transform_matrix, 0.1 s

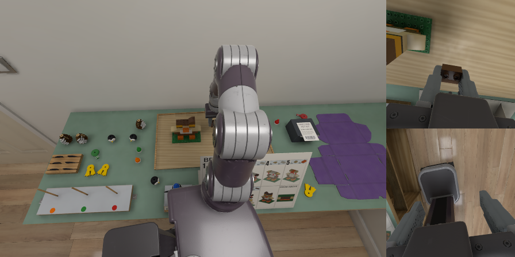R 307 -166 239, 0 0 -100, 0 -100 0, 94. L 131 540 160, 1 1 -100, 99 -12 1, 31. Base. Head 81 57. Camera -48 71 864, 9 54 -84, 99 -16 0
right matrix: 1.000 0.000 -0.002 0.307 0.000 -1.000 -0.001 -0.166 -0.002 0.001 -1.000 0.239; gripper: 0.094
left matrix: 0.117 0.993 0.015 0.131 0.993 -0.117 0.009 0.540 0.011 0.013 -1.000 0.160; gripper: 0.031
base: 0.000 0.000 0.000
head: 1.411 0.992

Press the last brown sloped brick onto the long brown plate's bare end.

right matrix: 1.000 0.000 -0.001 0.307 0.000 -1.000 -0.002 -0.166 -0.001 0.002 -1.000 0.239
left matrix: -0.272 0.962 0.005 0.092 0.962 0.272 0.012 0.550 0.010 0.008 -1.000 0.184; gripper: 0.021
head: 1.409 0.992
